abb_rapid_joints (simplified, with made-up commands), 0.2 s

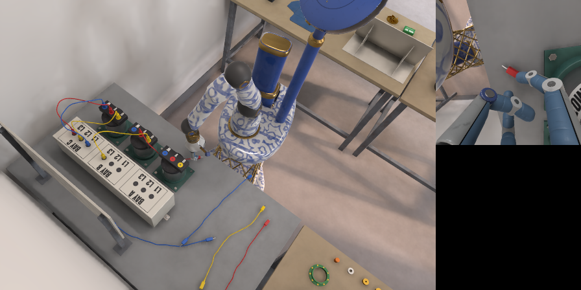R joints 16 18 -22 138 15 36 2, 278 -145 60, -11 13 -99, 60 -78 -17, 33, tips 0 28 103, 20 11 146, -20 12 147. Torso joints 512. Base. Camera 963 143 1488, -47 -13 -87, -42 91 8
MoveAbsJ [15.6,17.7,-22.2,138.0,15.4,36.0,2.0], v10, fine, tool0;
g_MoveTo 33.5;
Set_thumb [0.0,28.1,102.7];
Set_index [20.2,10.8,146.5];
Set_middle [-20.0,11.6,146.5];
Set_torso [511.9];
Set_base [0.0,0.0,0.0];

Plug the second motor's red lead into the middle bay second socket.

MoveAbsJ [17.1,21.0,-20.5,138.3,18.1,32.8,-0.5], v80, fine, tool0;
g_MoveTo 32.9;
Set_thumb [0.0,28.1,102.3];
Set_middle [-19.6,11.3,146.3];
Set_base [0.1,0.2,0.0];
